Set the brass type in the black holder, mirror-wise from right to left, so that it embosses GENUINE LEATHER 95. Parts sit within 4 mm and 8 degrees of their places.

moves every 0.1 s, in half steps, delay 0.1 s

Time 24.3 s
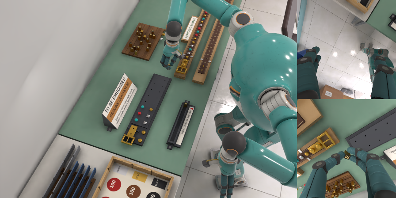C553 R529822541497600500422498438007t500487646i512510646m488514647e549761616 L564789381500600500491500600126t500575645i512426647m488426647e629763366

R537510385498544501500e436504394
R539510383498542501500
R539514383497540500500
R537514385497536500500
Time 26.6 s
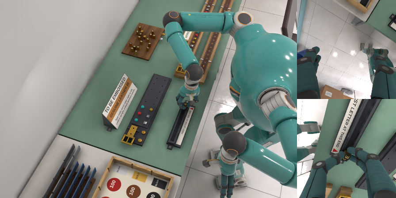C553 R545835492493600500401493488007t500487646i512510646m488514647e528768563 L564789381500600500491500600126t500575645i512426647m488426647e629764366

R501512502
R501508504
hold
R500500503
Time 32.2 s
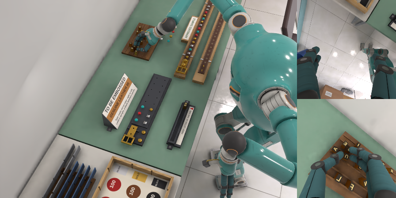C553 R487837590433574509476467591013t500484646i512514647m488515647e573764635 L564789381500600500491500600126t500575645i512426647m488426647e629763366

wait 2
Rt500504500i500496500m500495500
Rt500503499i500498499m500497499
Rt500504499i500497499m500496499
Rt500501500i500499500
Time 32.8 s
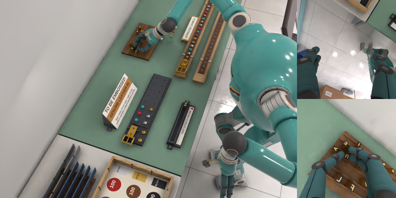C553 R487837590433574509476467591008t500487645i512512646m488512647e572764635 L564789381500600500491500600126t500575645i512426647m488426647e629763366

Rt500503499i500498500m500496499
hold
Rm500497499
Rt500503499
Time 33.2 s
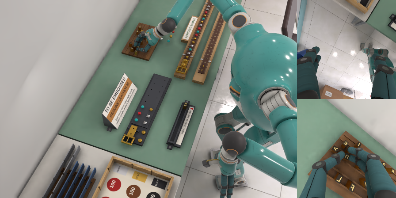C553 R487837590433574509476467591007t500488645i512511646m488511647e572764635 L564789381500600500491500600126t500575645i512426647m488426647e629763366

R499500498m500497499
R500500497
hold
hold
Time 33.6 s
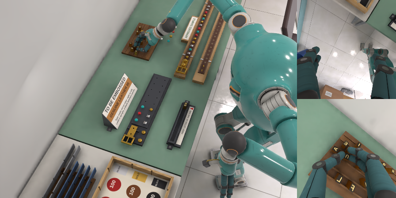C553 R487837590433574509476467591006t500488645i512510646m488512647e572765635 L564789381500600500491500600126t500575645i512426647m488426647e629763366

hold
R499492498
R500480497
R502464499502498499500
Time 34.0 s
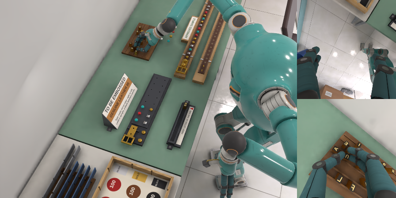C553 R487836590433574509476467591006t500488645i512510646m488512647e573764635 L564789381500600500491500600126t500575645i512426647m488426647e629763366

R503452495503494495500
R513448472511482485500e500472494
R525452446520468477500e482478486
R535466419526456469500e462488478
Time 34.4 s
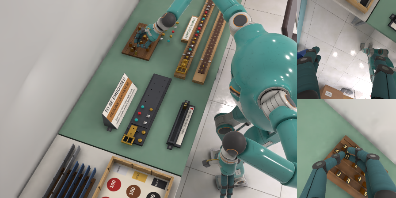C553 R489828587437577508468464588006t500488645i512510646m488512647e574760635 L564789381500600500491500600126t500575645i512426647m488426647e629763366

R544484405528446465500
R543492404526440463500
R541492410524438463500
R538494416519436464500
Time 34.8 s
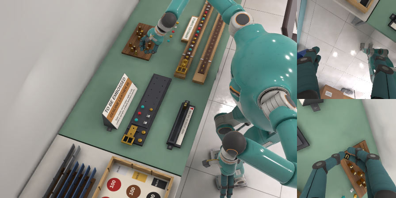C553 R498823568455589504429462560006t500488645i512510646m488512647e563758629 L564789381500600500491500600126t500575645i512426647m488426647e629763366

R536494420513434467500
R535496421509432468500
R533498426506432468500e454498450
R533500426502432469500e456500450
